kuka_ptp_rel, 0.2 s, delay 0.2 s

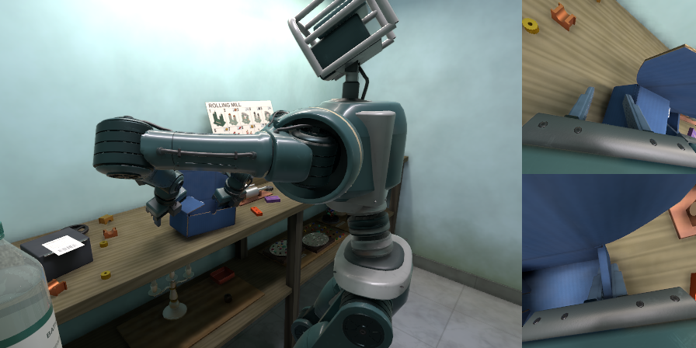R joints 92 21 -118 109 -131 74 -60, 478 -80 21, 53 -12 -84, -30 -95 -5, 10. L joints 100 44 -122 107 57 -31 80, 540 126 74, 52 -38 -76, -18 -92 34, 52. Torso joints 408. Base. Camera -116 735 449, 45 -85 -27, -89 -46 0

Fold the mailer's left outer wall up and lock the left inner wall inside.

R: PTP_REL {A1 0.00, A2 -0.01, A3 0.00, A4 0.04, A5 -0.02, A6 0.04, A7 0.05}
R: GRIP(0.0)
L: PTP_REL {A1 -0.02, A2 0.06, A3 0.03, A4 0.07, A5 -0.13, A6 -0.03, A7 0.09}
L: GRIP(46.5)
